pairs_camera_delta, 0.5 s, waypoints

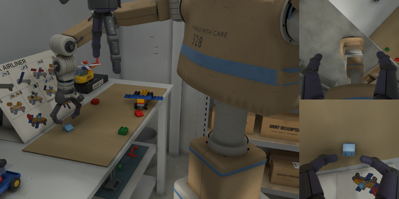R -328 86 1096, -9 90 42, -56 30 -78, 46, tips 0 -32 130, 0 31 131. L -93 -86 578, 0 93 36, -42 -33 85, 126, tips 0 75 146, 0 -74 147. Base. Camera 1326, 0 -93 -36

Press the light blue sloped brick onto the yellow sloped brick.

R: position x=-2 y=+36 z=+16 rotation rx=+0.0 ry=-0.4 rz=-0.3 grip=+1 thumb thumb_x=+0 thumb_y=+0 thumb_z=+0 index index_x=+0 index_y=+1 index_z=+0 | L: position x=+0 y=+0 z=+0 rotation rx=+0.1 ry=+0.0 rz=+0.0 | base forward=+0 left=+0 turn_left=+0.0
